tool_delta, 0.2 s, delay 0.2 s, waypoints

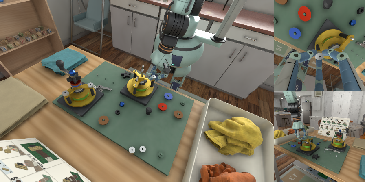R 118 434 483, -12 99 0, -90 -11 42, 19, tips 0 -16 146, 15 9 146, -16 8 146. Base. Camera 553, 6 75 66, 100 -8 0

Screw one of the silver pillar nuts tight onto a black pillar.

R500501500500501547486t500513494i483492491m516490490 B500500500
